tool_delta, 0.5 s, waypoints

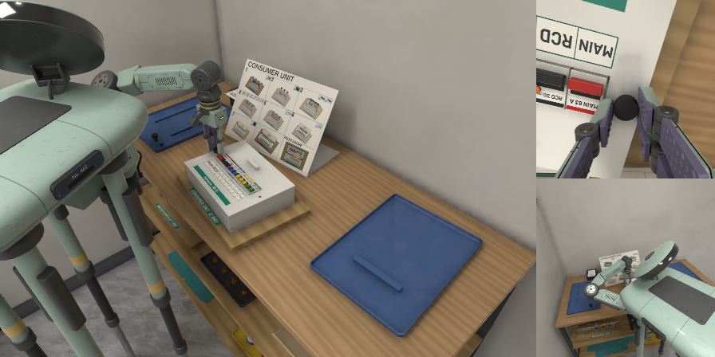R -195 709 1054, 0 100 0, -73 0 68, 24. Base. Camera 829, -2 63 78, 100 4 0

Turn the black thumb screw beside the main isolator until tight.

R500501500500501396505 B500500500
